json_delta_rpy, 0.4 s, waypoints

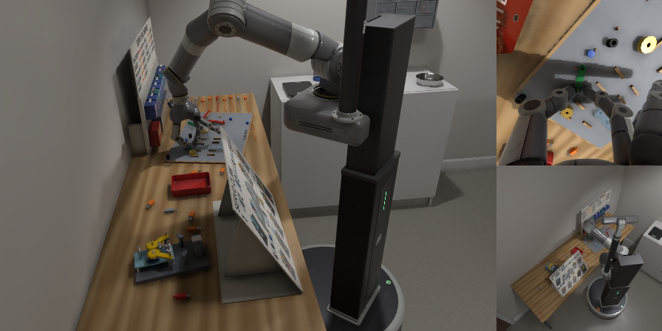R 562 185 896, -3 -9 -100, -29 -95 9, 14, tips 0 -20 176, 30 124 157, 0 18 178, -30 122 159. Base. Camera -486 1220 1611, 52 -70 -50, -81 -58 -4

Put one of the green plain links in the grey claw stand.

{"arm": {"position": {"x": 0.1, "y": 0.2, "z": -4.1}, "rotation": {"roll": 0.1, "pitch": 0.0, "yaw": 0.1}, "thumb": {"thumb_x": 0.0, "thumb_y": 1.8, "thumb_z": 0.2}, "index": {"index_x": 0.0, "index_y": -0.5, "index_z": 0.4}, "middle": {"middle_x": 0.0, "middle_y": -2.4, "middle_z": 0.0}, "ring": {"ring_x": 0.0, "ring_y": 3.2, "ring_z": -3.2}}}
